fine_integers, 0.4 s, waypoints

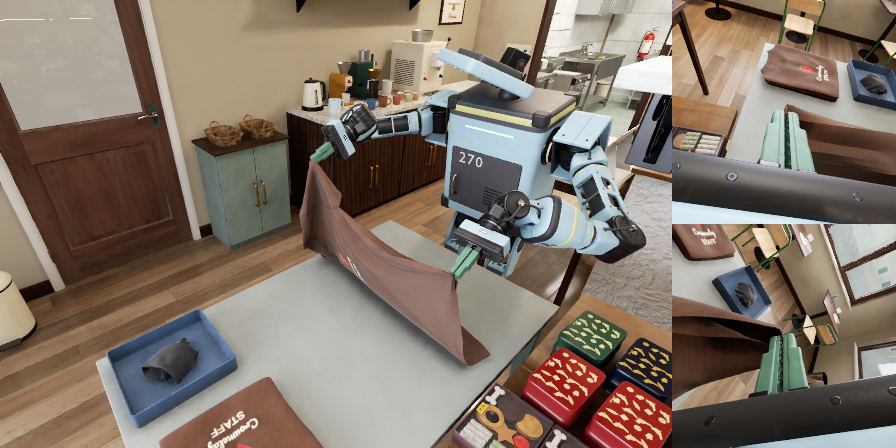R 657 -232 1255, 93 1 -38, 37 -26 89, 2. L 656 271 1135, 88 0 -47, 0 -100 0, 2. Base. Camera 1288 586 1649, -56 -65 -51, -76 65 0
65692,-23195,125495,17141,13227,11674,185,65612,27086,113535,-26920,0,-16147,241,0,0,0

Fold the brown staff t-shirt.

65706,-23222,125475,17180,13256,11535,0,65610,27097,113461,-26986,98,-16058,124,-77,-38,1
